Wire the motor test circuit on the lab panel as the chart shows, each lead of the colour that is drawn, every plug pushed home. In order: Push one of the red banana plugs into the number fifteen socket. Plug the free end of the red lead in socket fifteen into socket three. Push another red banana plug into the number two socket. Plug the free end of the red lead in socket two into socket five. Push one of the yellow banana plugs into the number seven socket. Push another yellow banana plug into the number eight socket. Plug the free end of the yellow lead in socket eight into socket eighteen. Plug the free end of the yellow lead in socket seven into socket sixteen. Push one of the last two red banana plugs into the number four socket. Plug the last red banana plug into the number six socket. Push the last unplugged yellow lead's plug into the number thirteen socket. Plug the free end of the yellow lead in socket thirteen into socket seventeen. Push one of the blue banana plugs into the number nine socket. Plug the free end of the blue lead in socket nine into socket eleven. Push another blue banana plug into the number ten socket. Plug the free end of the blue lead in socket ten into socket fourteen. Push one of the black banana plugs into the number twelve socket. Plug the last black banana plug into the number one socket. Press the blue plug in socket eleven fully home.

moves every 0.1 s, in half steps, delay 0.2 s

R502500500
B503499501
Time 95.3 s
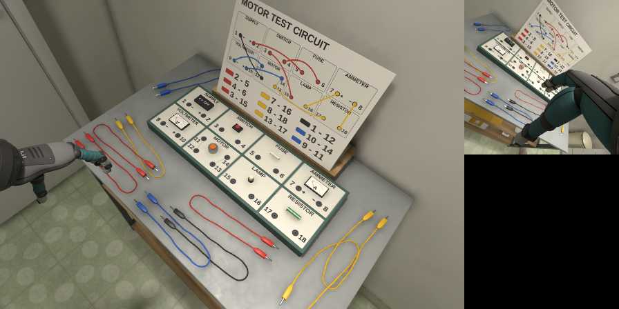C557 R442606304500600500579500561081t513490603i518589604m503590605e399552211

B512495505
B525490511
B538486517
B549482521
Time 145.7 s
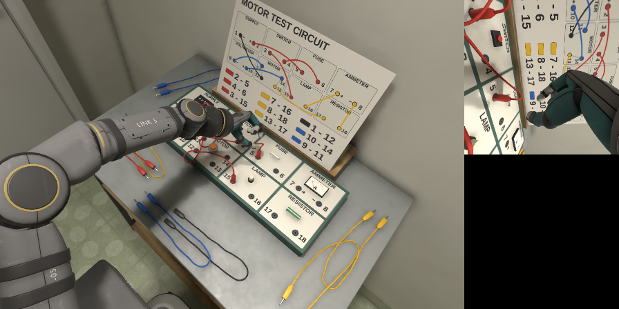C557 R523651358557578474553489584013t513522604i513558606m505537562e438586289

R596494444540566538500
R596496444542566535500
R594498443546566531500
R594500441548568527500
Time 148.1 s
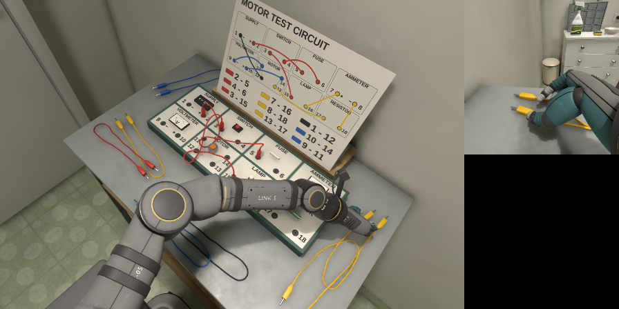C557 R592676317560568542557500418013t513522604i513557605m505537562e476621297

hold
R504506502
R508512504
R514522509
R517528511t500502500i500497500
R517530513t500504500i500495500
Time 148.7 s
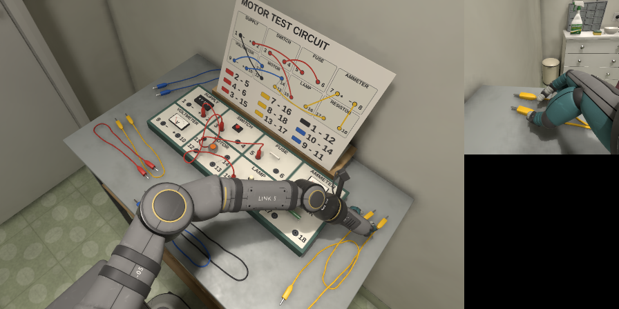C557 R592676317560568542557500418013t513522604i513557605m505537562e476622297

R515526509
R510518507500498500500t500504500i501495500
Rt500503500i501495500
Rt500503500i501495500
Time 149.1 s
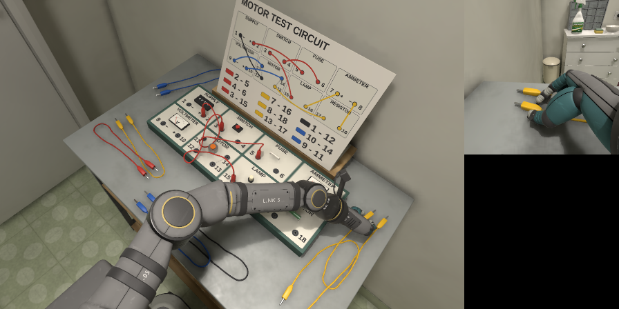C557 R594680319560568542557500418008t513525604i513553605m505537562e480626295

Rt499503500i500495500
Rt499502500i500497500
R502498502t500506498i501494497
R500478502498498502500t500512496i502488495m500500497
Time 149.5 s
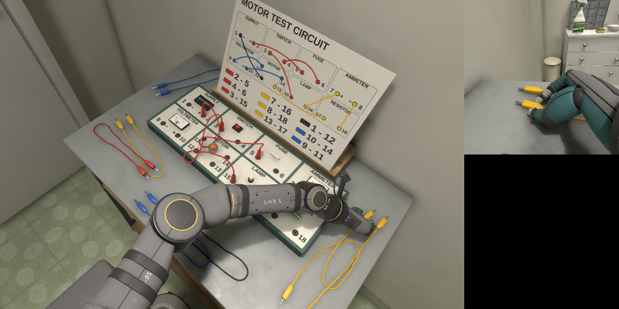C557 R595681319560568542557500418004t514527604i514549606m505537562e480627295

R496454504496492506500t501517493i503483492
R488434505489478513500t501514495i502487495
R478432507483464521500t501508498i501492497m500500497
R471440510476452527500t501509497i500490496
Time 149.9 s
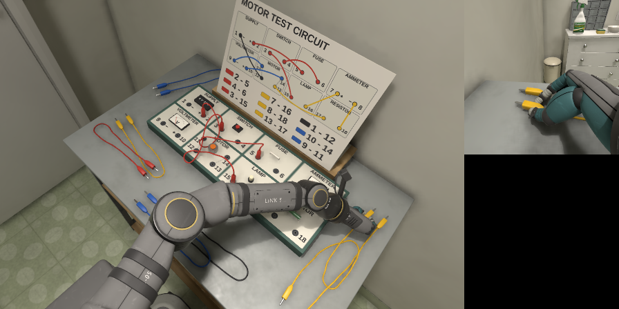C557 R595679320559569542558500418001t513528604i514548605m505537560e480625295

R465452514470444528500t502511496i501488495m500500497
R463458518468442528500t502513496i502486495
R463460520464440526500t502515495i502485494m500500498
R463460522463440524500t502516494m500500498
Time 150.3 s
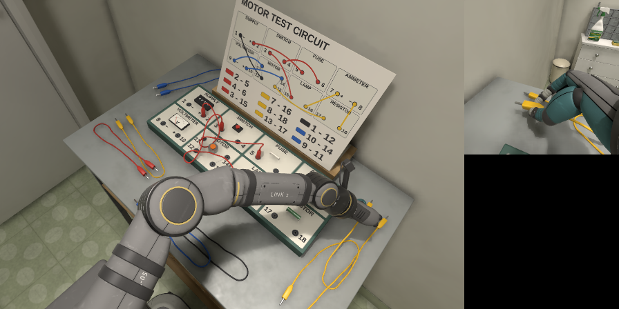C557 R591670321542579545573500432002t513528604i514548605m505537557e480607294

R463462520461440522500i502485493m500500498
R463466520461440518500m500500498
R463470520459440516500t501510497i502490496
R463472522459440512500t501508498i501491497m500501498
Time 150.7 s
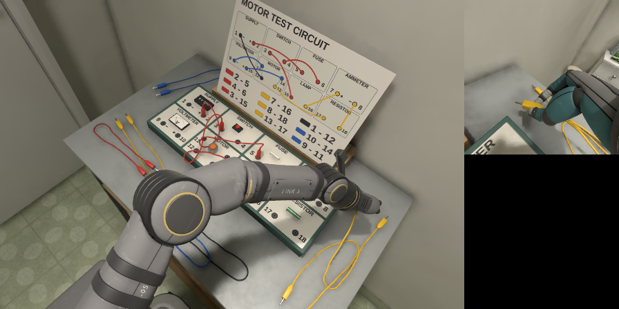C557 R584665324518591538591499458001t513529604i513547605m505537555e484594289

R463476522457440507500t501506498i501494498
R461476524458440503500
R461480522458440502500
R459480522456442497500
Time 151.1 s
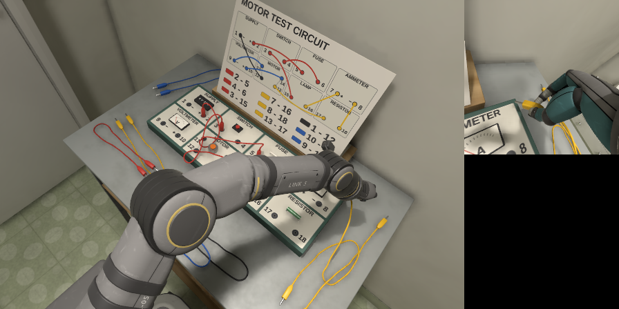C557 R578661327503598520599499488002t513528604i513548605m505538553e485587284

R459480522456442495500
R457480521458442492500
R457480521459442490500
R455480521461442486500
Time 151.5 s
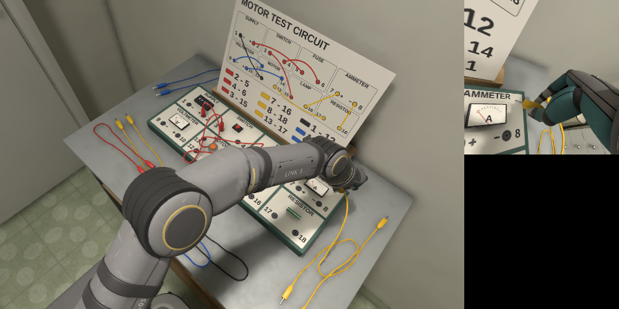C557 R572658329501600498598499519003t514528604i513548605m505538552e483584284

R455482521461442482500
R453482521463440478500
R453482519463440476500
R453482517465440474500
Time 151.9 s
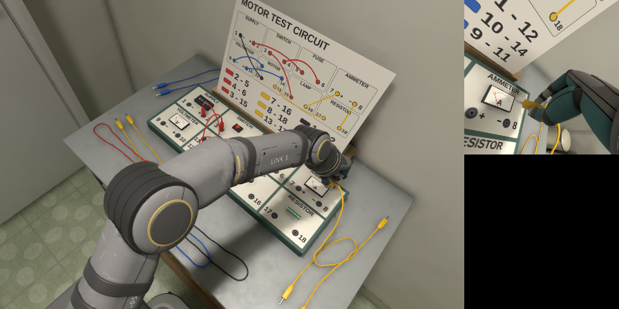C557 R565655332512597479588500547003t514528604i513548605m505538552e479581284

R453484517468442470500
R453484515472442468500
R451490515474444466500
R455516513478446467500
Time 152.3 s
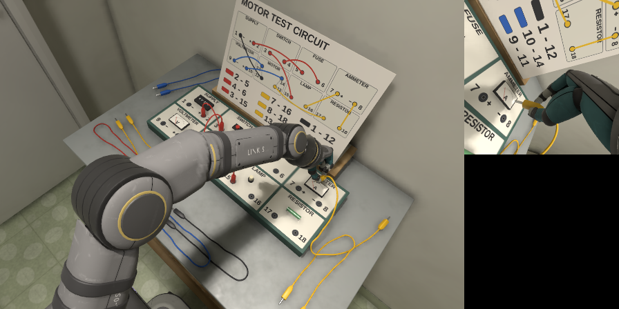C557 R559652334533589469569500572003t514528604i513548605m505538552e471577283

R461548512482454471500
R473572508487466479500
R486578503
R496558500
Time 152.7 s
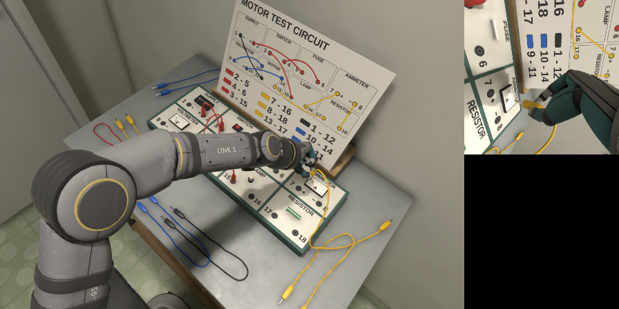C557 R553653337557577471546500589003t514528604i513548605m505538552e461577285

R500536498
hold
hold
hold
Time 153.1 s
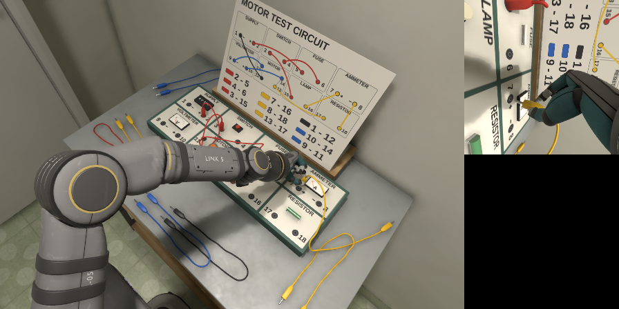C557 R551663337563573474538501592003t514528604i513548605m505538552e456585291

hold
R500500500500500498500
R498502502500500496500
R498506502
R498508502500500496500
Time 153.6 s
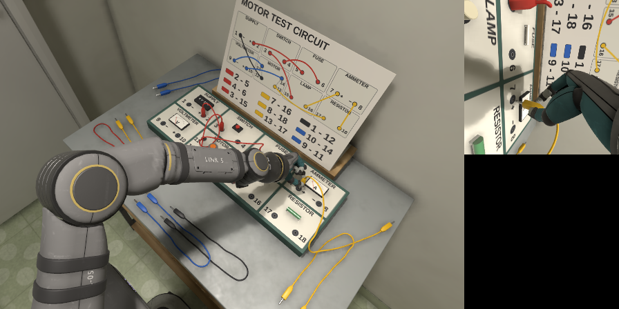C557 R551664337563573474538500593003t514528604i513548605m505538552e456585291

R500510500
R502512498
R502514498
R500514498
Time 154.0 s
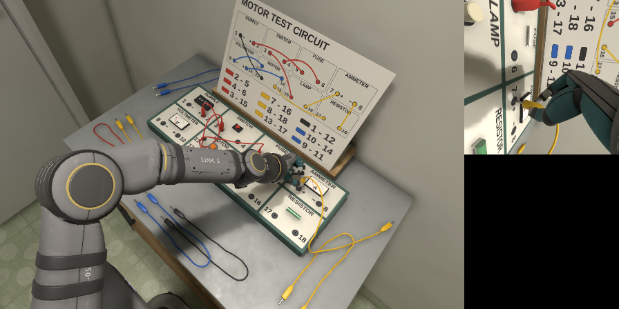C557 R550665338564572474538500593003t514528604i513548605m505538552e454588293

R500512500
hold
Rt500508498i501491497
Rt501510497i502489496
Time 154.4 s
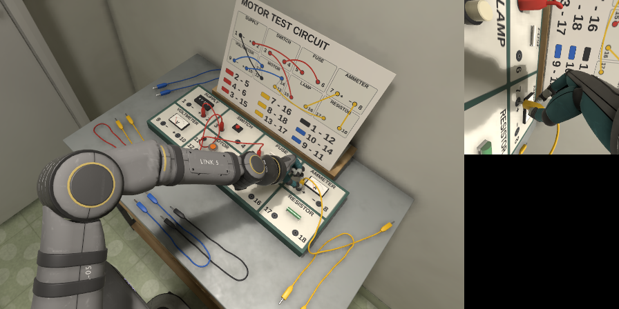C557 R550667337565572474538499593003t513528604i513548605m505538552e454589294

Rt501511496i502488495
R502500498t502513496i503486495
Rt502518493i503482492m500500501
R502502498t504529486i506472484
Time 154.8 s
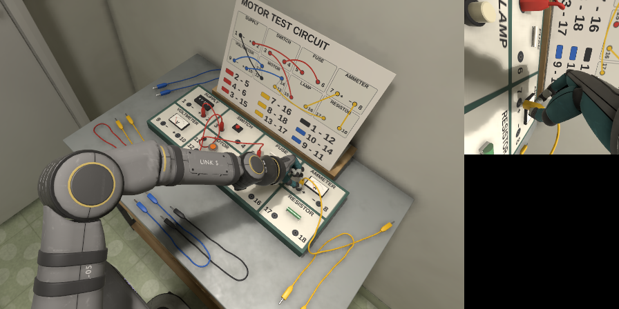C557 R550667338565572474538499593002t513528604i513548605m505538552e454590294

R502506498t504532483i505468480
R502510498t505532483i505467479
R502516498t505532482
R502520498i507468479
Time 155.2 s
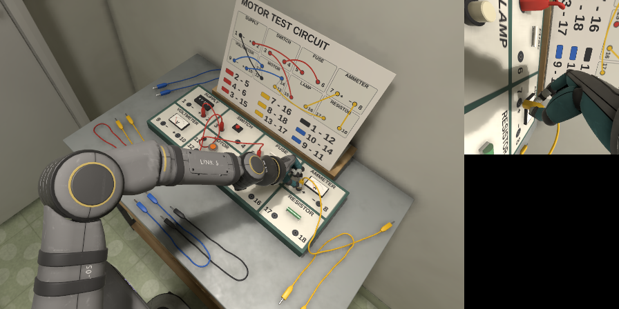C557 R550667338565572474538499593001t513530604i514547605m505538553e454590294

R502524498
R502526498
R502526498
R502522498
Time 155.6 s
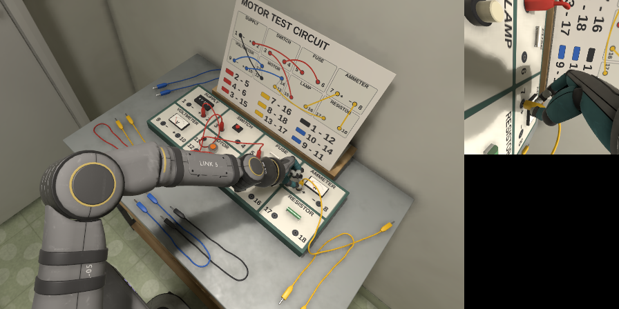C557 R550669338565572474538499593000t512530603i513547605m505538553e453592295

R502518498t506525488i506474486
R504508498t503509497i502490496
R504500498t502499500i500501500
R504496498t502499500i500501500
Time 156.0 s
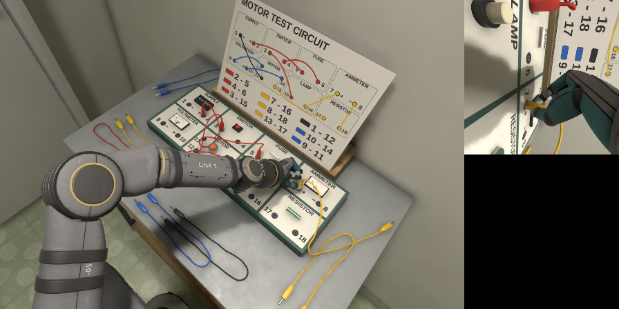C557 R550670338565571474538499592000t510530603i513547605m505538553e453593295

Rt502498500i500501500
Rt501498500i500502500
Rt501495500i500506499m500500501
Rt501494501i499508500m500500502
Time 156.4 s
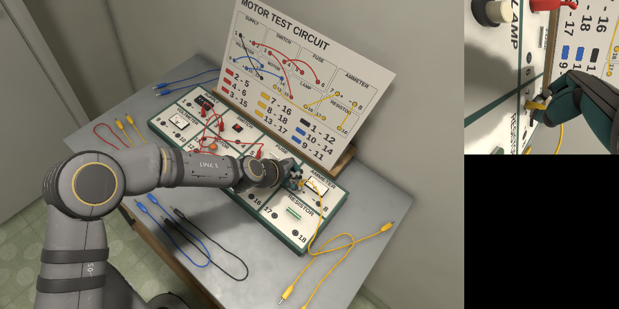C557 R550670338565572474538499593004t511527603i513550605m505538553e453593295

Rt501496501i499506500m500499503
R498496500m500499507
R488478505
R473452510m500501503
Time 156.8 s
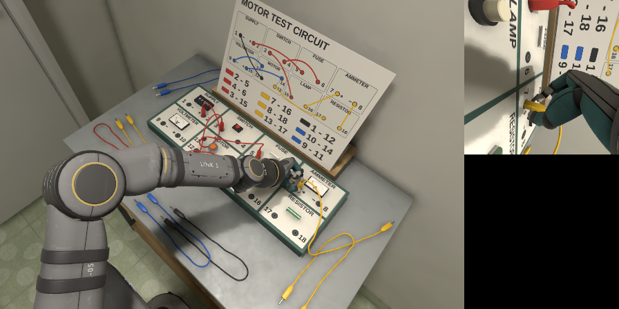C557 R551670338565572474538499593013t512522604i513556605m505538555e453592295

R457414509500508500500m500500502
R450388499500518500500
R462396468500540502500
R482422433500560502500m500500501
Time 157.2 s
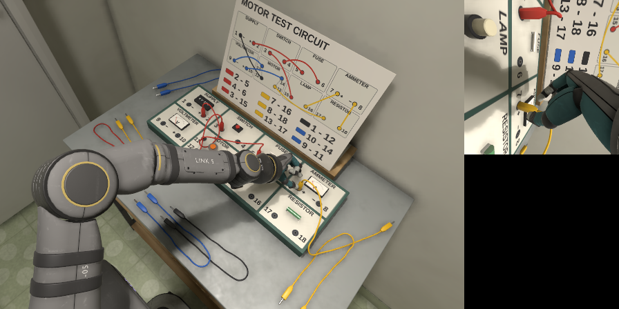C557 R547665339565572474538499592013t512521604i513557605m505537560e451588293

R502456406500576502500m500500501e468504498
R512478395500584502500
R515492389502588502500
R517496387502588500500
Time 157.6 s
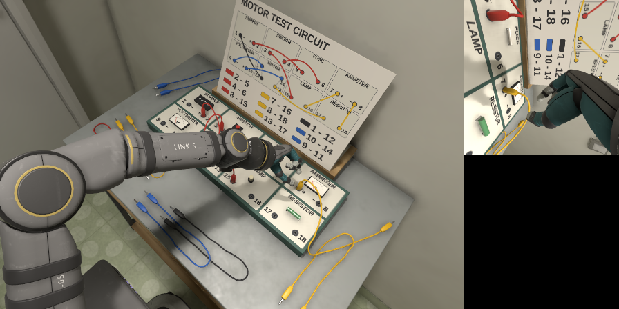C557 R543651331556572459559499580013t512522604i513557605m505537562e445581288

R519498385502590500500
R519500385500590500500
R519500383500590500500
R519500383500588502500
